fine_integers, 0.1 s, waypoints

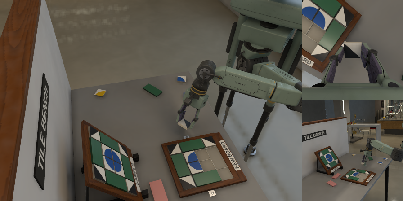R 658 -101 81, 30 -7 -95, -5 -100 6, 47. Base. Camera 1327 211 885, -58 -44 -69, -60 80 0
65757,-10063,8077,30361,-606,4717,4722,0,0,0

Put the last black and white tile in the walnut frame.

67503,-5690,8577,30497,-2424,6157,4135,16,25,-3
